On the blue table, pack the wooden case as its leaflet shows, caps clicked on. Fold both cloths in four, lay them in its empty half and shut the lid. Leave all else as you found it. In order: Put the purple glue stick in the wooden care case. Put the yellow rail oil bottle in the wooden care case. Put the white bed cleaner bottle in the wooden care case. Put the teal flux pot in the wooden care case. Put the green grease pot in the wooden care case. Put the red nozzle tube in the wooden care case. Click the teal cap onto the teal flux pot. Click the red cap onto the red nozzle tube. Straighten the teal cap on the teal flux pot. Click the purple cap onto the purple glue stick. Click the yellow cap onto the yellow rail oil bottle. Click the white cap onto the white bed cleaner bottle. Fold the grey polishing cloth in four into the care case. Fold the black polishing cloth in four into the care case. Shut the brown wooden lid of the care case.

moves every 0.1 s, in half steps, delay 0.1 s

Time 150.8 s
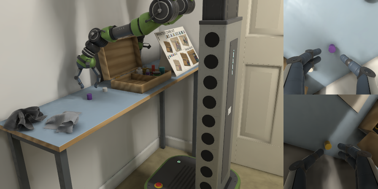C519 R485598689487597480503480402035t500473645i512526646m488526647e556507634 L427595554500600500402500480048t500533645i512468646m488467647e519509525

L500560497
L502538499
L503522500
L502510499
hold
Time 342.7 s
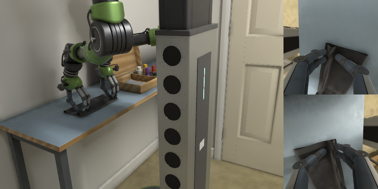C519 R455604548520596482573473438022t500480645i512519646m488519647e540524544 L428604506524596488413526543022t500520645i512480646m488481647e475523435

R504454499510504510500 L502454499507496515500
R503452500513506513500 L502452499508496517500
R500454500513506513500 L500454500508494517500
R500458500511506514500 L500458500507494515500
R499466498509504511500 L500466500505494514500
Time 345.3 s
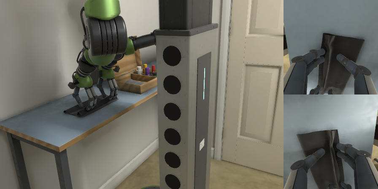C519 R452605542500600500579500439030t500476645i512523646m488523647e546523549 L431605512500600501413499549029t500524645i512477646m488477647e472521425

R500518500 L502518499
hold
hold
R502504499
hold
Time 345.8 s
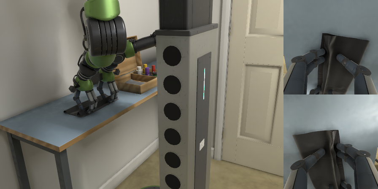C519 R452608542500600500580500440029t500476645i512523646m488523646e545523549 L432608511499600501413499549029t500524645i512477646m488477646e472522426

hold
Rt500488500
Rt500485500 Li500499501
Lm500499500
Ri500500501
Lt500500501
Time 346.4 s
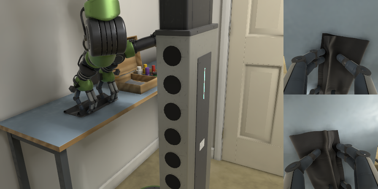C519 R452608542500600500580500440041t500464645i512523646m488522646e545523549 L432608511499600501413499549029t500524645i512477646m488477646e472522426

hold
Lm500499501
Lt500501500
hold
hold
Lt500513500
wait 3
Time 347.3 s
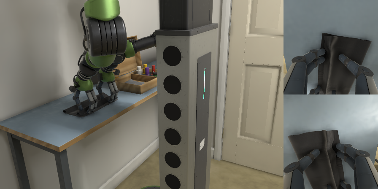C519 R452608542500600500580500440043t500462645i512522646m488522646e545523549 L432608511499600501413499549037t500532646i512477647m488477647e472522426

hold
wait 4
R500496500 L500496500
R500486500 L500486500
R500472500 L500472500
R500458500 L502460499
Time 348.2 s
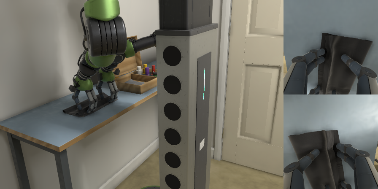C519 R452607542500600500580500440044t500462645i512523647m488523647e545523549 L432607512499600501413499549042t500537646i512477647m488477647e472522426

R503464500 L502464499
hold
hold
hold
R500498500 L500498500
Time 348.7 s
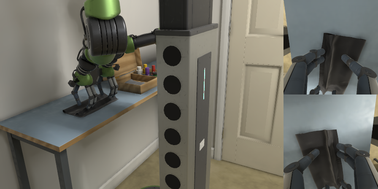C519 R452602542500600500580500440044t500462645i512523647m488523647e547523550 L432602511499600501413499549043t500537646i512477647m488477647e472521424

hold
R499498498500502500500t500507500i500507500m500507500 L500496497t500496500i500495500m500496500
R498496497500508500500 L496488488500494500500t500495500
R495492496500516500500 L492478476500488500500t500495500
R491486495497528500500 L485464461500480500500t500498500i500499500
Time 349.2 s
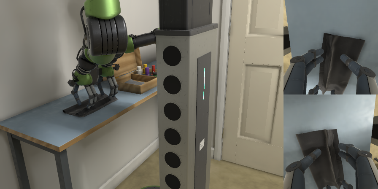C519 R452602542500600500579500438044t500467645i512528647m488528647e547523550 L431601511499600501412499548043t500533646i512473647m488474647e473521424

R486480495497536500500 L479452448500474500500t500496500
R484476495496542498500 L477444437500470500500t500497500
R482476494498544497500 L473440432499468498500
R484480492498546497500 L473440430499468498500
R483482491498546497500 L475442428497468500500
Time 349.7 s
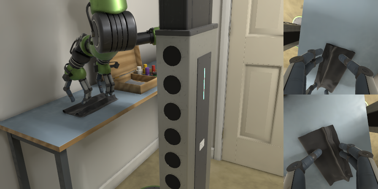C519 R449598541501600498561498421044t500468645i512530647m488530647e542524549 L427592501500600501405500532039t500529646i512472647m488473647e478518418

R484486492498546497500 L475446426498470501500
R483488491496546498500 L478450423498470501500
R481492489496546498500 L479452420500470500500
R480494488496546498500 L479454418500470500500
R480498488496546498500 L479456418500470500500
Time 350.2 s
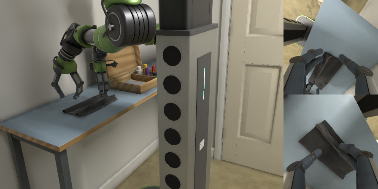C519 R445596539501600495535495406044t500468645i512530647m488530647e534525547 L422582486500600501401500512039t500529646i512472647m488473647e490514415

R480500488497546500500 L477456419498470501500
R480502488497548500500 L480458425498472501500
R482502486497548500500 L483462432498476501500
R481502485494546499500 L487470444498480501500
R482502486494546499500 L490478457500486500500
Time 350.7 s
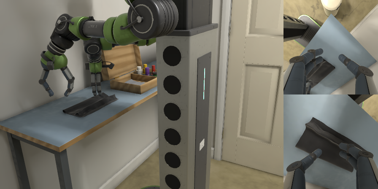C519 R441596536500600493504493400044t500468645i512530647m488530647e526526545 L418574471500600501400500494039t500529646i512472647m488473647e504511421

R479502486494546499500 L495486474500490500500
R479504486497546500500
R481508485497546500500
R482512486499546498500 L500498497
R486516488502542499500
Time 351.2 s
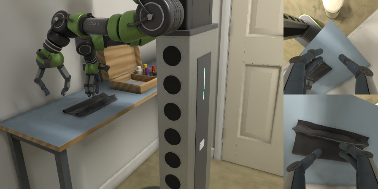C519 R437597533497600491474490404044t500468645i512530647m488530647e518526543 L417572467500600501401500488039t500529646i512472647m488473647e509510426

R487518490503538498500
R491518492503530498500
R492516493503524498500
hold
hold
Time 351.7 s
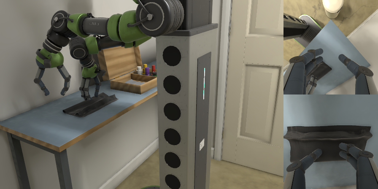C519 R435600532497600493453492412044t500468645i512530647m488530647e511525541 L417571467500600501401500488039t500529646i512472647m488473647e509510426

hold
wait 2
R502504499503502500500
R499510498504504499500
R499516498506506498500
R499522498506506495500
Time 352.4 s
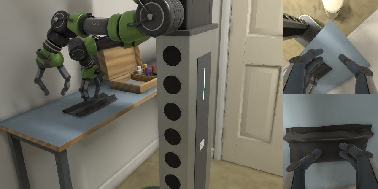C519 R435601531497600494451494413044t500468645i512530647m488530647e509524540 L417571467500600501401500488039t500529646i512472647m488473647e509510426

R499524498506508495500
R499526498506506495500
R500526497
R500522497503504500500
R502518499
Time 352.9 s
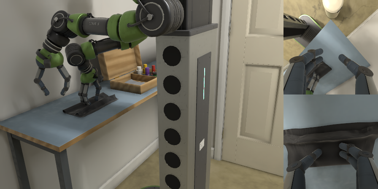C519 R434606531500600499447499415044t500468645i512530647m488530647e504523539 L417571467500600501401500488039t500529646i512472647m488473647e509510426

R503514500
hold
hold
R501506502m500501500
Rt500501501
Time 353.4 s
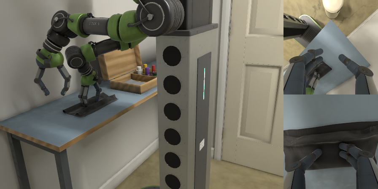C519 R434608531499600499446499416044t500468645i512530647m488530646e503523539 L417571467500600501401500488039t500529646i512472647m488473647e509510426

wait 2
Rt500505500i500495500m500495500
R501506502499500498500
Rt500505500i500495500
Rt500505500i500495500m500495500
Rt500505500i500495500m500495500
R503506500t500505500i500495500
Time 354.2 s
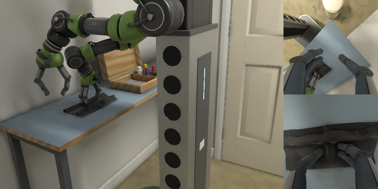C519 R434608531500600499446500416036t500472646i512525647m488525646e503523538 L417571467500600501401500488039t500529646i512472647m488473647e509510426

Rt500505500i500495500m500495500
Rt500505500i500495500m500495500
Rt500505500i500495500
Rt500505500i500495500m500495500
Rt500504500i500495500m500496500
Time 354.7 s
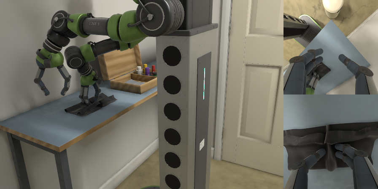C519 R434608531500600499446500416023t500479645i512519646m488518646e503523538 L417571467500600501401500488039t500529646i512472647m488473647e509510426

Rt500504500i500495500m500496500
Rt500504500i500495500m500496500
Rt500504500i500495500m500496500
Rt500504500i500495500m500496500
Rt500504500i500495500m500496500
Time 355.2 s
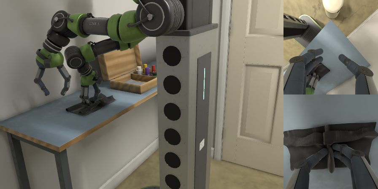C519 R434608531500600499446499416011t500484645i512512646m488513646e503523538 L417571467500600501401500488039t500529646i512472647m488473647e509510426

Rt500504500i500496500m500496500
Rt500504500i500495500m500496500
Ri500495500m500496500
Rt500504500i500495500m500495500
Rt500499500i500495500m500495500
